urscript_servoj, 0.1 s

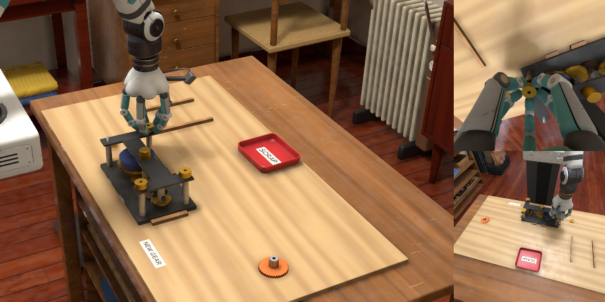R joints -24 35 117 0 28 -170, 477 187 869, 0 0 -100, -97 -25 0, 27, tips 0 -21 146, 20 -7 146, 12 17 147, -13 18 146, -21 -6 146. Torso joints 724. Base. Camera -70 -1248 1748, 39 75 -53, 89 -46 1
servoj([-0.4201, 0.6031, 2.0500, -0.0016, 0.4914, -2.9685])
rq_move(211)
set_thumb([0.000, -0.021, 0.146])
set_index([0.020, -0.007, 0.146])
set_middle([0.012, 0.017, 0.147])
set_ring([-0.013, 0.018, 0.146])
set_little([-0.021, -0.006, 0.146])
set_torso([0.724])
set_base([0.000, 0.000, 0.0000])

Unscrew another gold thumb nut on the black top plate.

servoj([-0.4170, 0.6014, 2.0536, 0.0126, 0.4859, -2.9753])
rq_move(198)
set_thumb([0.000, -0.025, 0.146])
set_index([0.023, -0.008, 0.147])
set_middle([0.016, 0.021, 0.146])
set_ring([-0.015, 0.022, 0.146])
set_little([-0.023, -0.007, 0.146])
